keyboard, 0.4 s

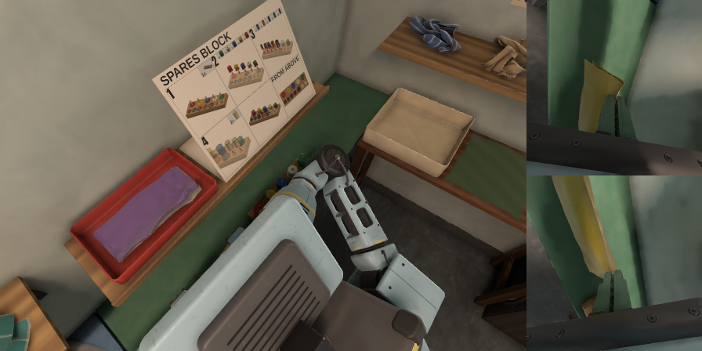R -128 785 269, -48 78 41, -60 -63 50, 2. L -247 785 118, -48 78 41, -60 -63 49, 2. Base. Camera 969, -5 84 54, 100 6 0

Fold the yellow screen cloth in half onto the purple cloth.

R> r37 x2 L> r37
